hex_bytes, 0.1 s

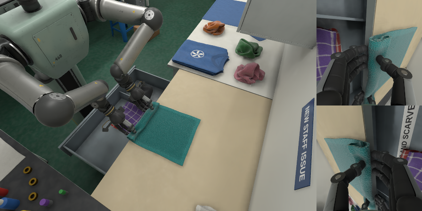R -176 799 418, 59 75 -30, -64 66 39, 12, tips 0 -17 145, 23 13 147, 0 13 147, -23 12 147. L -91 801 566, 56 76 -33, 67 -65 -36, 18, tips 0 24 145, 23 -13 146, 0 -12 147, -23 -12 147. Base. Camera 1592, -4 81 59, 100 4 0

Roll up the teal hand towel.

800800800800800800FFF8008008008008237F38008008008008057F3800800800800800800F418007847DB80083F7E680083B7E98008327E8800800800
